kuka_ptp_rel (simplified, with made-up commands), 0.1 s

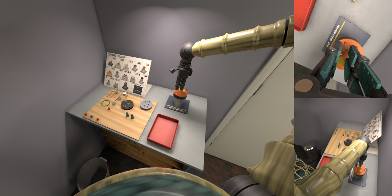R joints 145 51 28 112 -65 -67 -30, 667 -367 1067, 0 0 -100, 92 -38 0, 17. Torso joints 667. Base. Head -13 43. Camera 131 -20 1521, 71 -16 -68, -23 -97 0

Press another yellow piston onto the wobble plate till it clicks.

PTP_REL {A1 -0.14, A2 -0.04, A3 -0.07, A4 0.07, A5 -0.11, A6 0.22, A7 0.09}
GRIP(8.7)
